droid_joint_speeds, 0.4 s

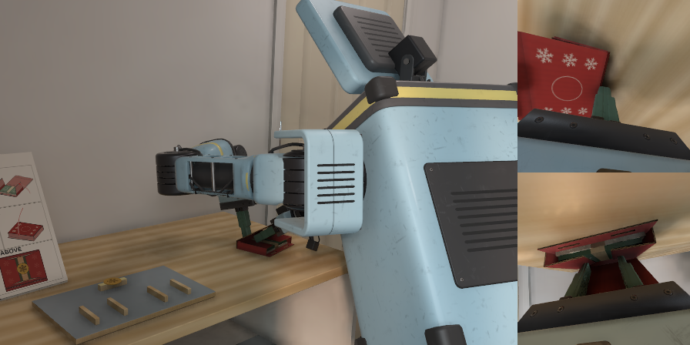R joints 105 5 -96 104 -161 68 -103, 503 154 31, 66 48 -58, -59 81 0, 50. L joints 114 36 -86 81 100 -91 -8, 550 191 27, -22 -17 -96, 77 58 -28, 0. Torso joints 343. Base. Camera -724 651 450, 92 -35 -18, -35 -94 4

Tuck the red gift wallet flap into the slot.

[0.27, -0.03, -0.34, 0.06, -0.13, -0.09, 0.48, 0.54, 0.00, 0.00, 0.03, -0.02, 0.07, -0.04, -0.02, 1.00, -0.001, 0.000, 0.000, 0.000]
